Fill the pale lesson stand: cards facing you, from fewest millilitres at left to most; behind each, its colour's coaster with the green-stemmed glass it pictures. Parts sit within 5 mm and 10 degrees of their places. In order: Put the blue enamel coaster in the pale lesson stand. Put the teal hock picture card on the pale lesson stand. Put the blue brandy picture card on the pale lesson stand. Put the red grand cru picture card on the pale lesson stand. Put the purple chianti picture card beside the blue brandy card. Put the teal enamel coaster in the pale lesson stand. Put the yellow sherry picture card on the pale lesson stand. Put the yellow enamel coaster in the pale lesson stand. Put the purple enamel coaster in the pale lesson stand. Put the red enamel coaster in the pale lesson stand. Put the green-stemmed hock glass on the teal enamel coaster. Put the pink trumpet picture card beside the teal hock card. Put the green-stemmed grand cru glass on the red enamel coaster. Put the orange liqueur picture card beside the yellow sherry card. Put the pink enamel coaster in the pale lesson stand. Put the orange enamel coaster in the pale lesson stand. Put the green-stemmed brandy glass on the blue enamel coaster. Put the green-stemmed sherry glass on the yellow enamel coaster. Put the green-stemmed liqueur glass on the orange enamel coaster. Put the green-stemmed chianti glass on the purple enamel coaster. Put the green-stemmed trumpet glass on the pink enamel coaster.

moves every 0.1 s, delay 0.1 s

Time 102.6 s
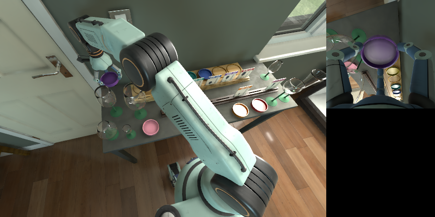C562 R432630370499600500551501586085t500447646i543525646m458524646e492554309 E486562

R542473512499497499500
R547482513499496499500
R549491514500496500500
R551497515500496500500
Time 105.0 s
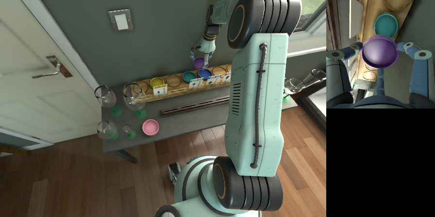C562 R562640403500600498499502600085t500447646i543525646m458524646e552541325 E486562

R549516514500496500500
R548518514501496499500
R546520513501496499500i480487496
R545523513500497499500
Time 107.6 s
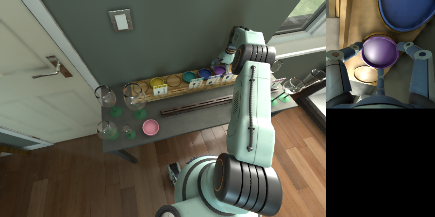C562 R602669414501600499488501599085t500447647i543524646m458524646e575579337 E486562

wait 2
Rt500508500i489494499m510494499
R500500500t500501500i500499500m501500500
Rt500498500i502501500m498501500
R500500500t500496500i503502500m497502500
Rt500491500i509505500m491506500
R500499500t500493500i508505500m491505500
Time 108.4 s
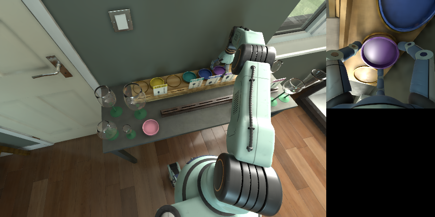C562 R602669414501600499488502599092t500443647i546526646m455526647e575579337 E486562

R500495500t500498500i505504500m494504500
R500489500m498501500
R500480500
R500471499500499501500t500501500
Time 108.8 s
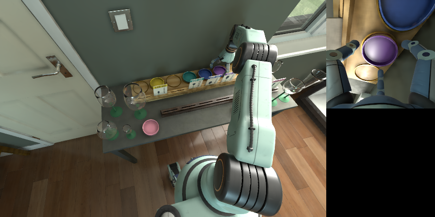C562 R602664414501600499488501599105t500439647i552530647m448530647e575576336 E486562

R501462497500498501500
R502455495500498500500
R503453490500497500500
R504457484499496500500
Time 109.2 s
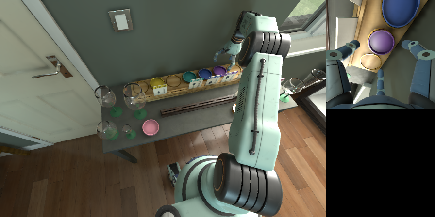C562 R602648412500600499485501599105t500440647i552530647m448530647e574567334 E486562

R505468479499496500500
R506481476500497500500
R507492477
R506498480
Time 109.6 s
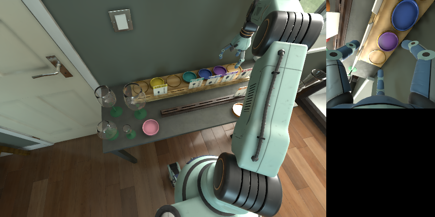C562 R604636403500600499480501598105t500440647i552530647m448530647e574551327 E486562

R503501489
hold
R500501500
hold
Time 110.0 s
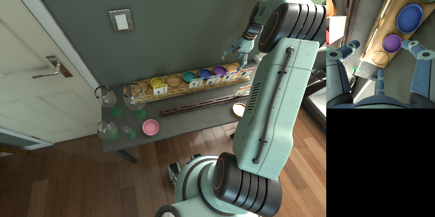C562 R605636399500600499480501598105t500440647i552530647m448530647e574546323 E486562

hold
B501496500
B504490500
B507483500
B509476500
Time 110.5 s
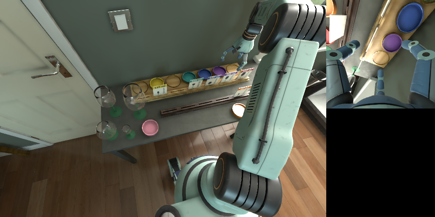C562 R606636399500600499480501598105t500440647i552530647m448530647e574546324 E486562

B510471500
B511468500
B512467500
B512468500
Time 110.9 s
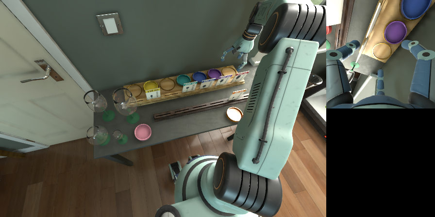C562 R605636399500600499480501598105t500440647i552530647m448530647e574546324 E486562

B511471500
B510474500
B508479500
B505485500
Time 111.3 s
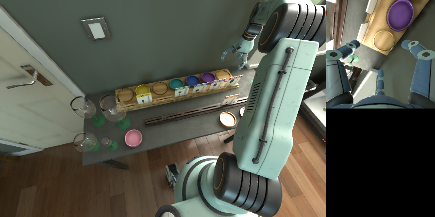C562 R605636399500600499480501598105t500440647i552530647m448530647e574546324 E486562

B502493500
hold
hold
hold
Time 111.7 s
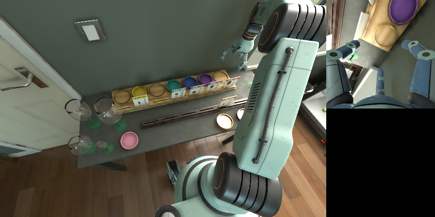C562 R605636399500600499480501598105t500440647i552530647m448530647e574546324 E486562

hold
hold
hold
R500500499
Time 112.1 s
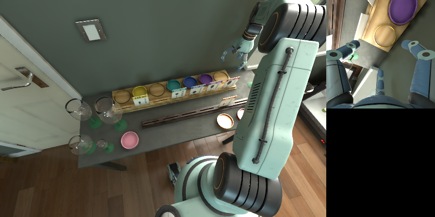C562 R605636399500600499480501598105t500440647i552530647m448530647e574546324 E486562

R502500494
R504500487
R506499476500499500500
R508499466500498500500
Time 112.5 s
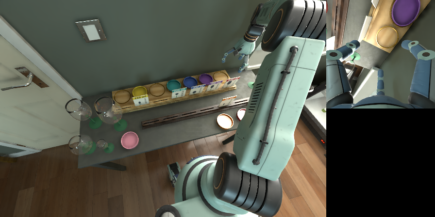C562 R606636395500600499479501598105t500440647i552530647m448530647e574543322 E486562

R510499457500498500500
R513500451500497500500
R513500448500496500500
R513500448499496500500
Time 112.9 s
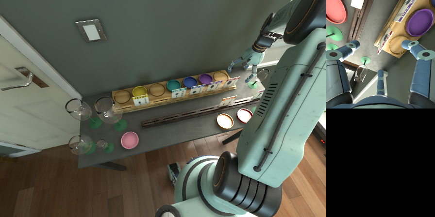C562 R611636375500600500475500597105t500440647i552530647m448530647e574531312 E486562

R513501448499495500500
R514503448499495500500
R514508448499495500500
R513514451499496500500
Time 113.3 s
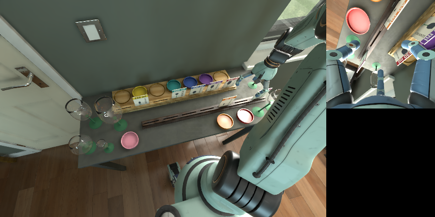C562 R616637352500600500468500595105t500440647i552530647m448530647e574522300 E486562

R511524455499496500500
R510532460499497500500
R507538471499498500500
R505539481500498500500
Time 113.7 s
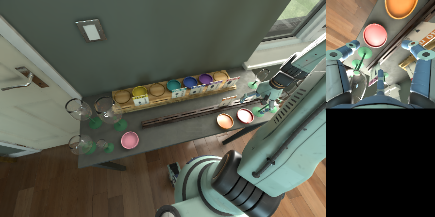C562 R620649334500600499464500593105t500440647i552530647m448530647e578520295 E486562

R502534490
R501526496
R500518499
R500512500
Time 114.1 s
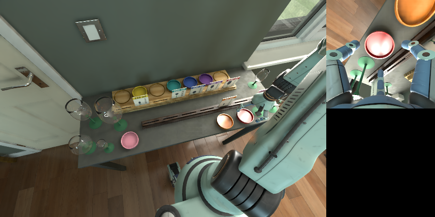C562 R621663330500600499462500593105t500440647i552530647m448530647e585526300 E486562

R500508500
R500506500
R500503500
hold
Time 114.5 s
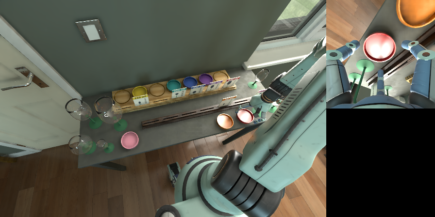C562 R621666330500600499462500593105t500440647i552530647m448530647e587529302 E486562

hold
R500505499
R500511498
R500513499
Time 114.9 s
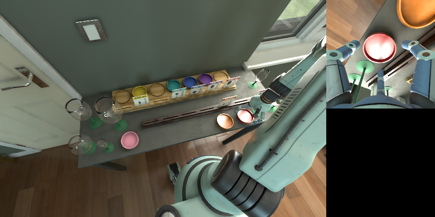C562 R621668329500600499462500593105t500440647i552530647m448530647e587529303 E486562

R500512499
R500510500
R500507500
R500504500
